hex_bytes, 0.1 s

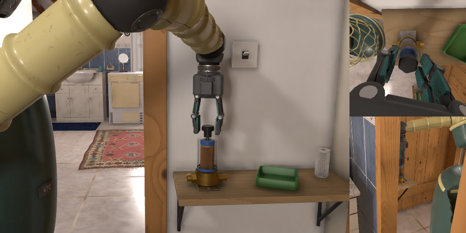R 93 202 945, 0 100 -1, 97 0 -23, 46. Camera 1194, 0 18 98, 100 0 0

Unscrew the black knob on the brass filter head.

7FF8057FC7F3807AA595C
